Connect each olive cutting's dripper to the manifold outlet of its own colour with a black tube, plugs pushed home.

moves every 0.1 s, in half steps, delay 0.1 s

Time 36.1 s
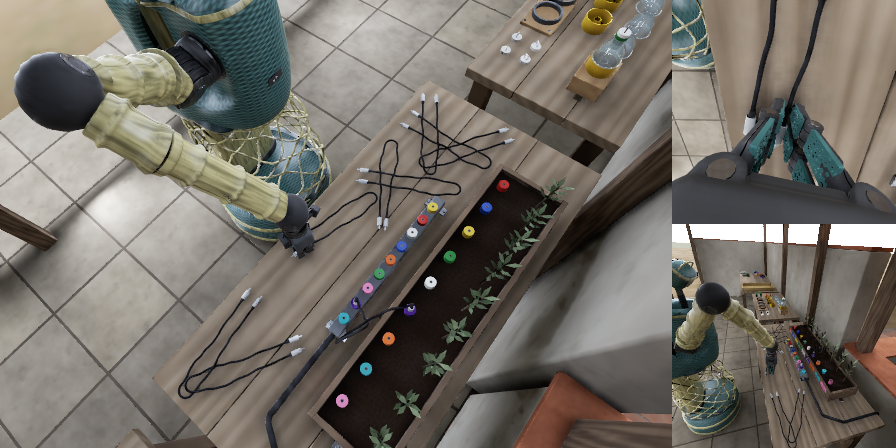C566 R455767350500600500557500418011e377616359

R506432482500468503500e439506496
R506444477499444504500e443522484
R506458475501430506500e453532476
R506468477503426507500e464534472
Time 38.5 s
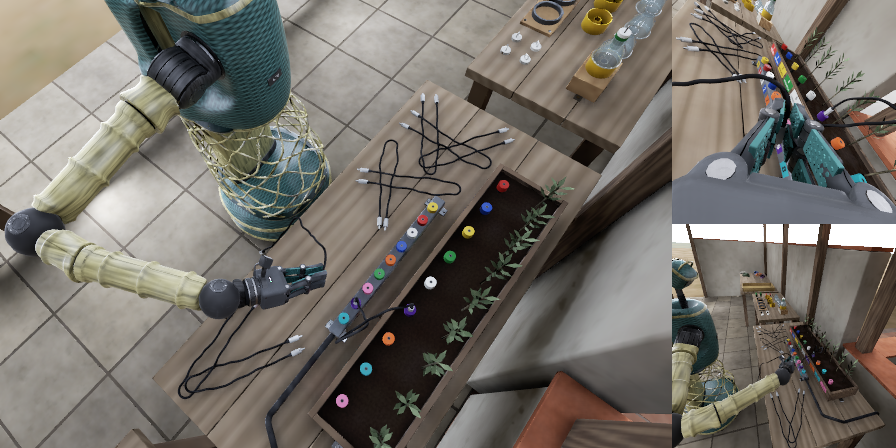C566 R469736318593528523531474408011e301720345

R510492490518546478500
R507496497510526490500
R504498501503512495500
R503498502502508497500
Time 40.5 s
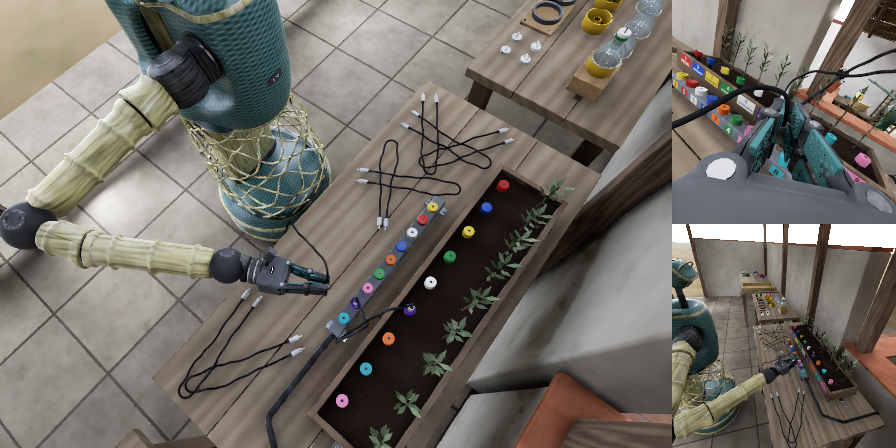C566 R471735313597507478479490403011e298713346

R514500480509546484500
R520510472509552484500
R528520464507544487500
R533528464505528493500
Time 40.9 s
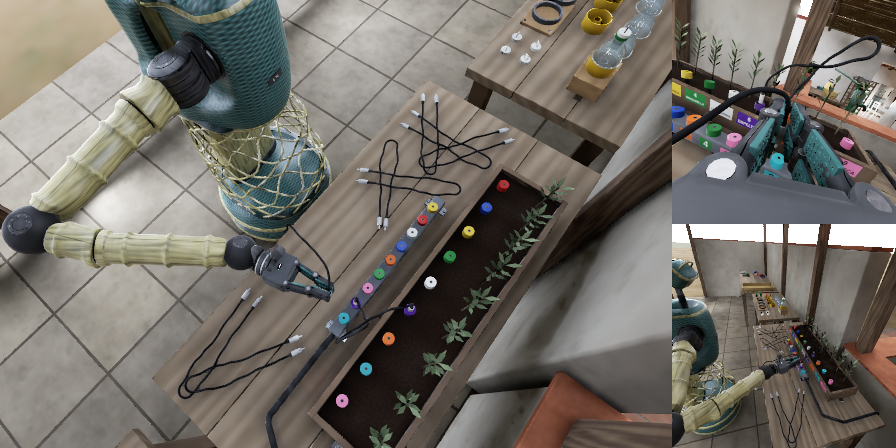C566 R475736308587499450450498413011e310709339

R534532470
R526528481
R517520490
R511512495
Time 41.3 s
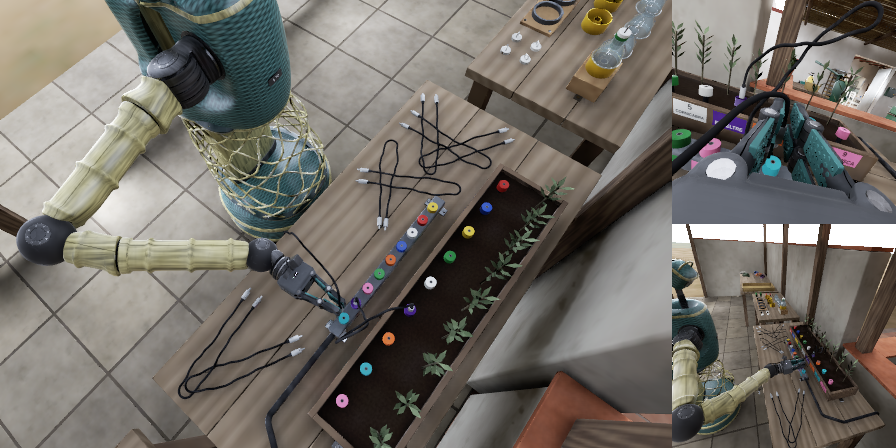C566 R481743302582499443443500418011e319708334

R507504497
R503502500
hold
Re498506499
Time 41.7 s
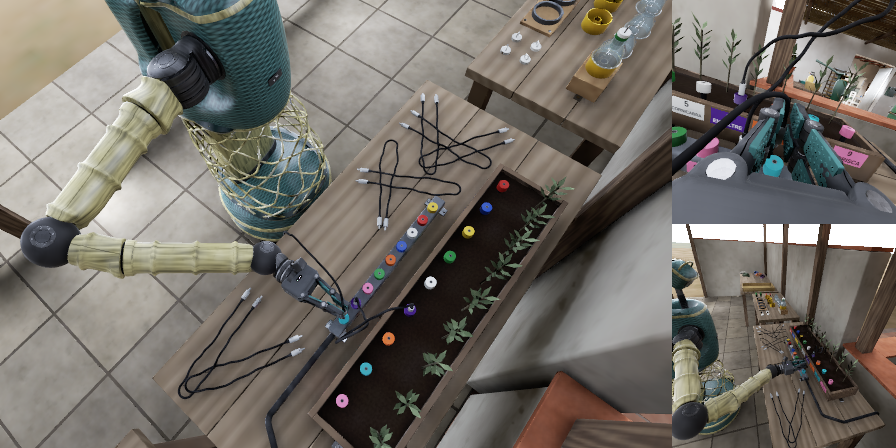C566 R482744302582499443443500418011e320708333

hold
hold
hold
hold
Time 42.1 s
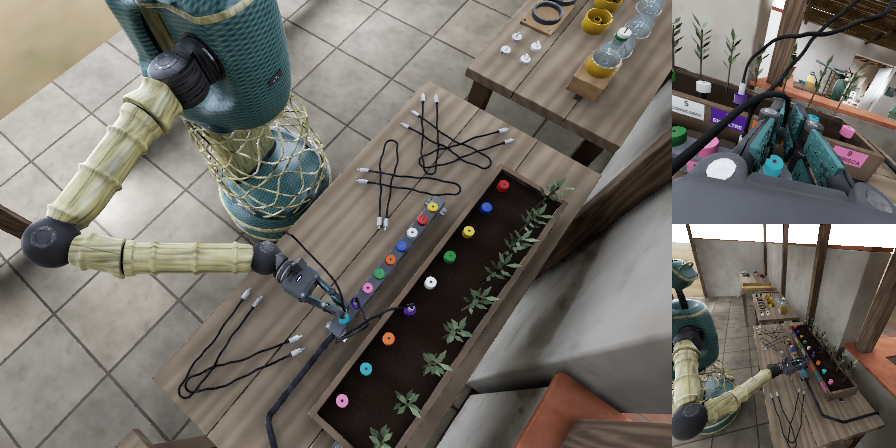C566 R482744302582499443443500418011e320708334

hold
hold
hold
hold
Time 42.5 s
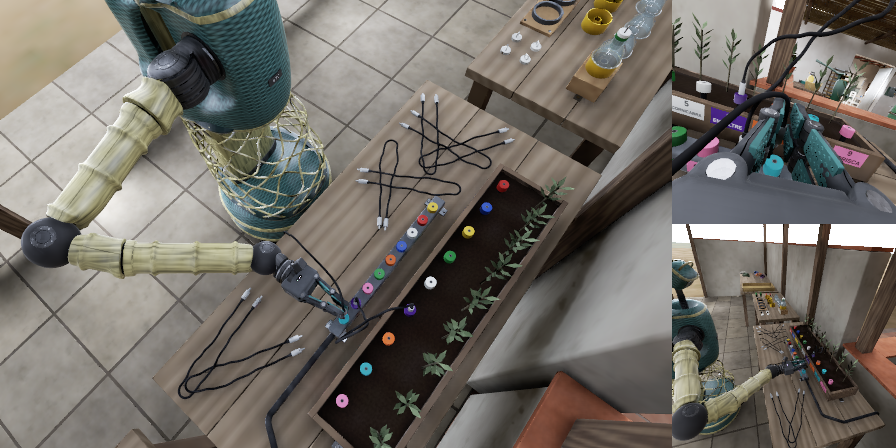C566 R482744302582499443443500418011e320708334

hold
hold
hold
hold
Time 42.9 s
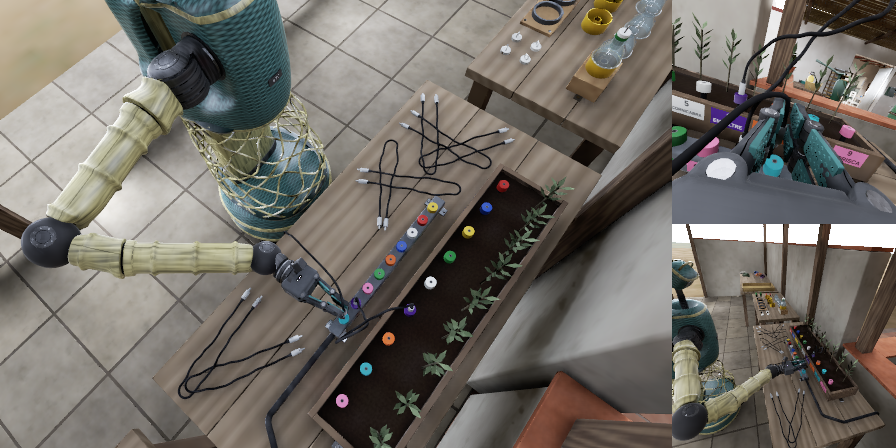C566 R482744302582499443443500418011e320708334

R500502500
R500508497
R499516494
R498520496
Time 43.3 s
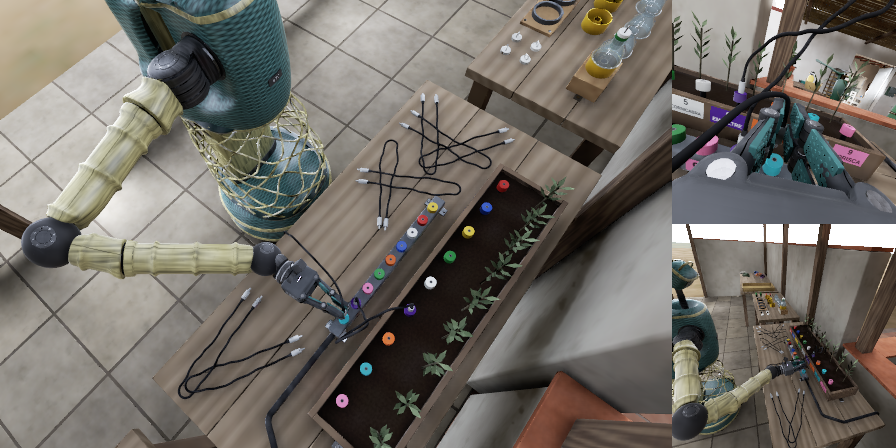C566 R482746301582499443443500418011e320709333

R497520498
R498518499
R501514498
R502512501
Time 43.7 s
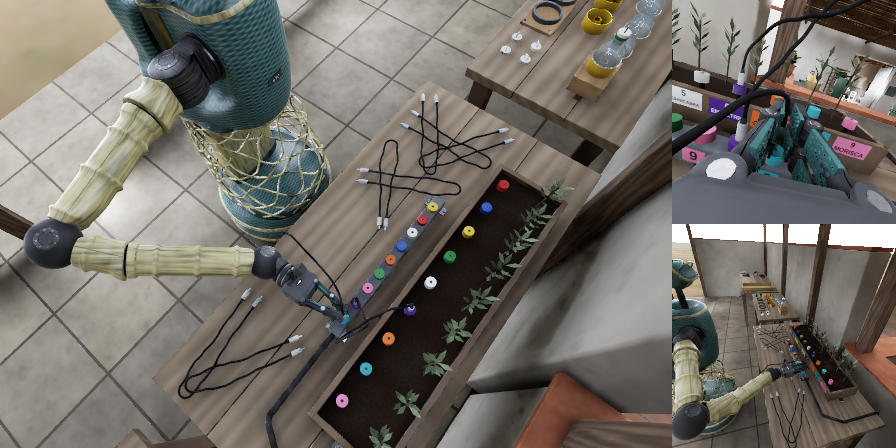C566 R481750300582498443443500418011e321709333

R502512501502500501500
R502514501
R502516501
R502516501502500504500
